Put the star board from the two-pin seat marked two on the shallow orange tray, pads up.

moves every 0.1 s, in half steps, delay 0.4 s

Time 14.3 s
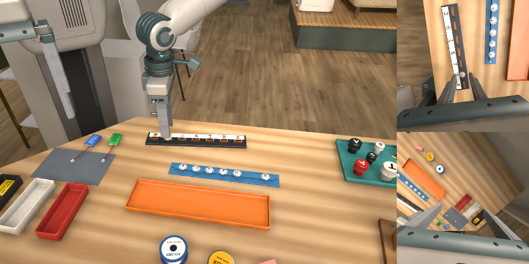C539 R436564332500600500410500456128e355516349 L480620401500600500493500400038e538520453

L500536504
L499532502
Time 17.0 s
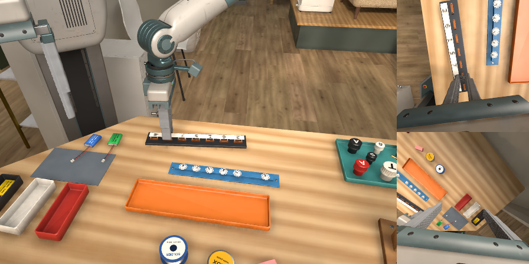C539 R436564332500600500410500456128e355516349 L480623400500600500494500400019e538522452

L513492379e453514432
L512498377
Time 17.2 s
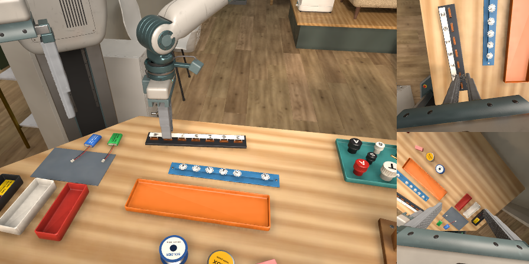C539 R436563332500600500410500456128e355516349 L481620395500600500493500400019e536520450

L512508377
L512516381
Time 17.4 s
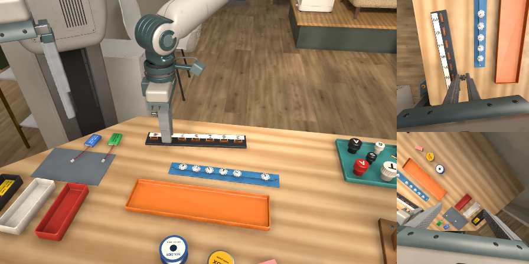C539 R436564332500600500410500456128e355516349 L482618386500600501493501400019e532520445

L513524394
L509530414
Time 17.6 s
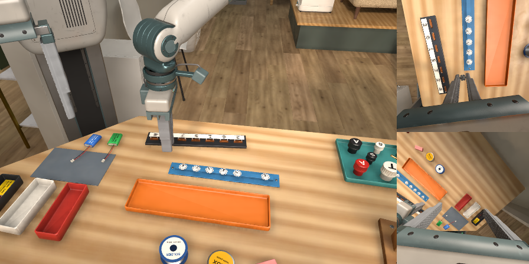C539 R436564332500600500410500456128e355516349 L483617376500600501493501400019e528521439

L507534444
R498498504 L504532467
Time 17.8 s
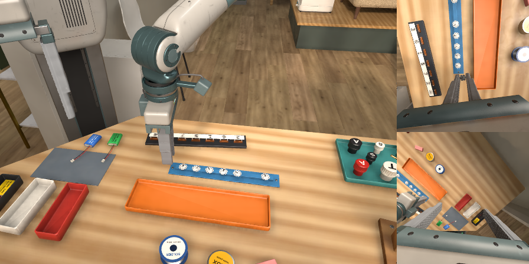C539 R436564332500600500410500456128e355516349 L484618365500600501493501400019e524524433

L502522486
hold
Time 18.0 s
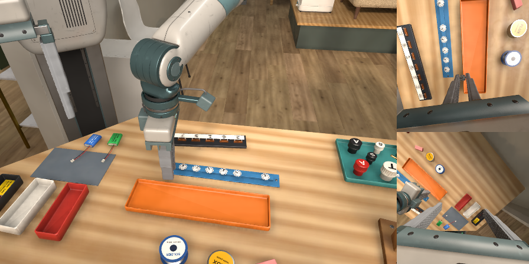C539 R436564332500600500410500456128e355516349 L485620356500600501493501400019e519528428

hold
hold
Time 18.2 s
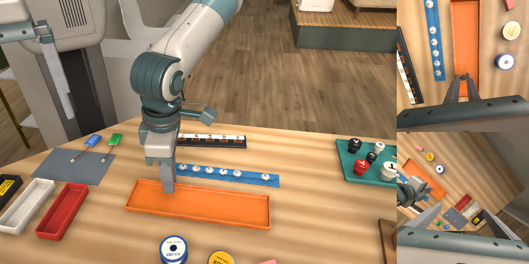C539 R436564332500600500410500456128e355516349 L486623351500600501493501400019e517530425

L499508502
L499516502
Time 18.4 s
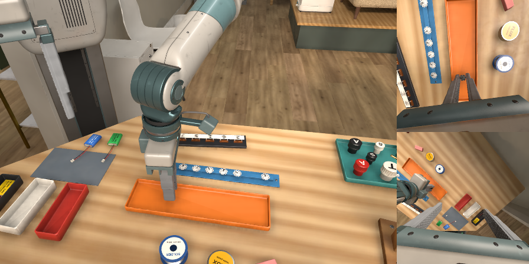C539 R436564332500600500410500456128e355516349 L486625350500600500493501400019e517531425

L499518502
L499516502
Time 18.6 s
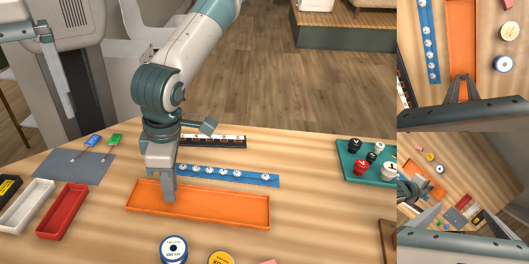C539 R436564332500600500410500456128e355516349 L486626350500600500493500400019e517531425

hold
L500506504
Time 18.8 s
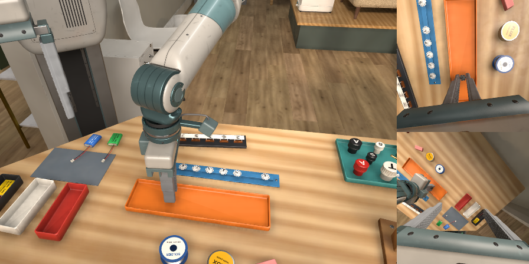C539 R436564332500600500410500456128e355516349 L486627350500600500493500400019e517532425

hold
hold
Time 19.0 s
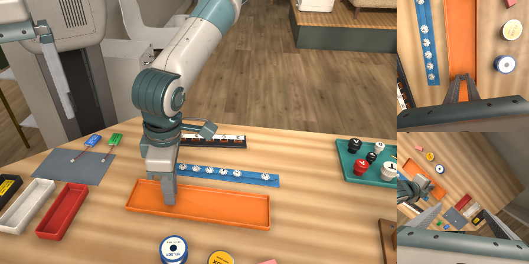C539 R436564332500600500410500456128e355516349 L486628350500600500493500400019e516533425

L499498502
hold
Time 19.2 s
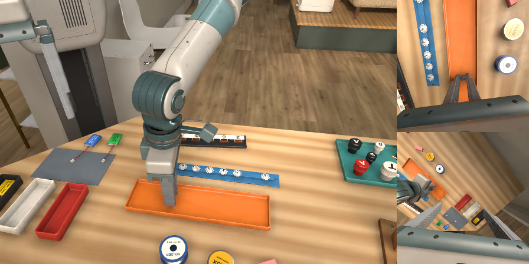C539 R436564332500600500410500456128e355516349 L486629350500600500493500400019e516534424

hold
L499498502500500500510
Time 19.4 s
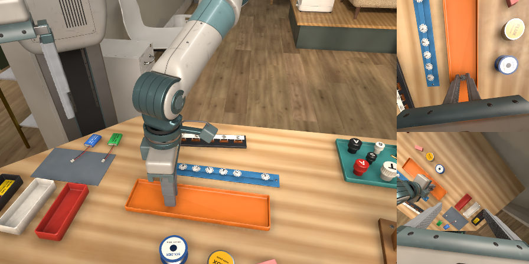C539 R436564332500600500410500456128e355516349 L486629350500600500493500400019e517534425

L499496502
hold
L499494502
L499482502
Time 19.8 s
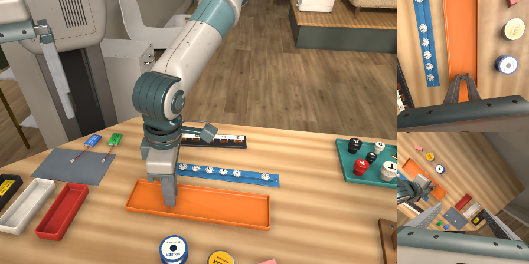C539 R436564332500600500410500456128e355516349 L486629350500600500493500400025e517534425

L499464502500500500511
L499436508e503462508
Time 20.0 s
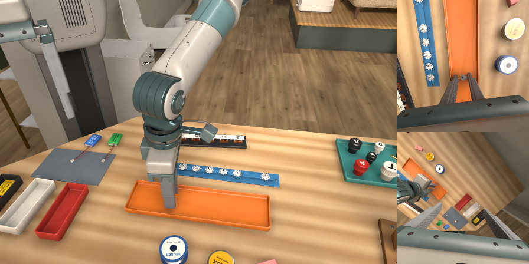C539 R436564332500600500410500456128e355516349 L486629350500600500493500400029e517534425

L495412515500500500520e507448514
L491392531e515432526
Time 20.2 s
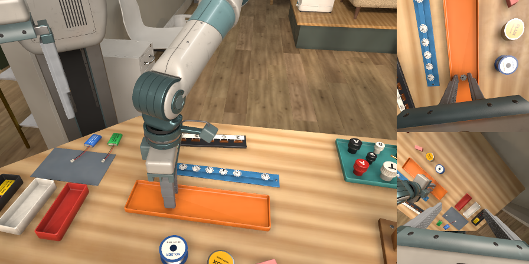C539 R436564332500600500410500456128e355516349 L486629350500600500493500400029e517533425

L487386545500500500500e519430532
L487400551
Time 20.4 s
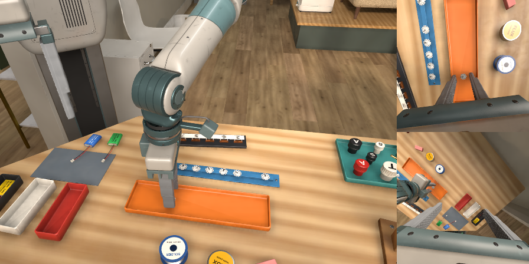C539 R436564332500600500410500456128e355516349 L486624350500600500493500400040e517531425

L487424549
L491456535
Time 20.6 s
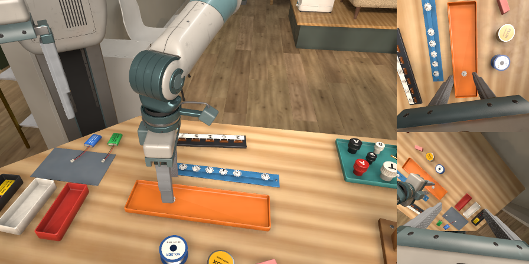C539 R436564332500600500410500456128e355516349 L485616352500600500493500400060e518525427

hold
hold
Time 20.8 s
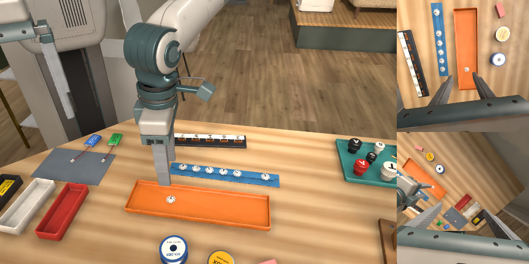C539 R436564332500600500410500456128e355516349 L484606356500600499493499400060e521518431

hold
hold
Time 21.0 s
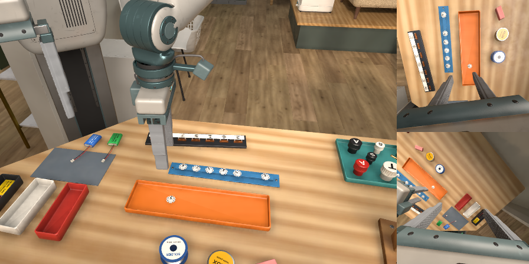C539 R436564332500600500410500456128e355516349 L484602359500600499493499400060e522515434

hold
hold
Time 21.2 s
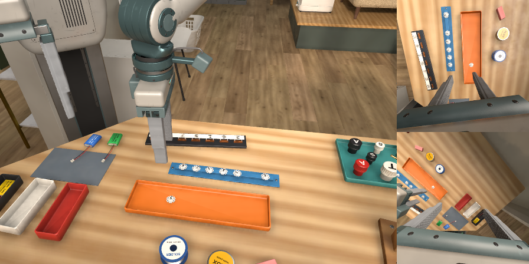C539 R436564332500600500410500456128e355516349 L483601360500600500493500400060e522515434

hold
hold
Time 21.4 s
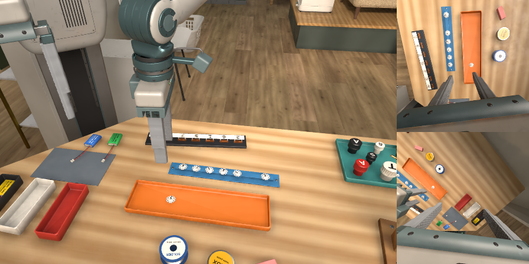C539 R436564332500600500410500456128e355516349 L483601360500600500494500400060e522515434

hold
hold
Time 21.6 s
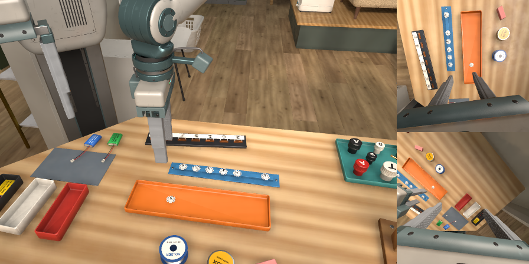C539 R436564332500600500410500456128e355516349 L483601360500600500494500400060e522515434

hold
hold
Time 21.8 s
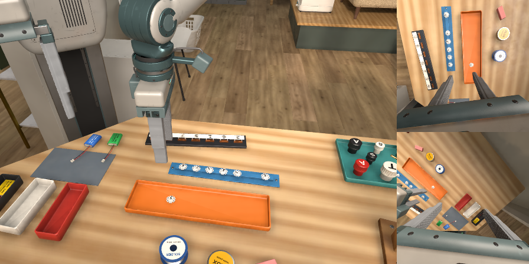C539 R436564332500600500410500456128e355516349 L483601360500600500494500400060e522515434

hold
hold
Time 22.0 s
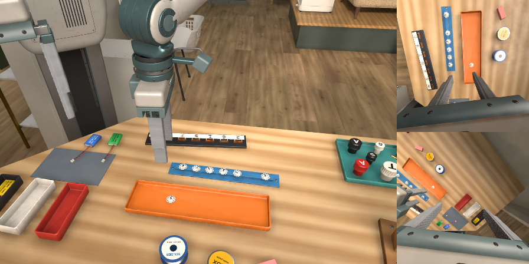C539 R436564332500600500410500456128e355516349 L483601360500600500494500400060e522515434

done
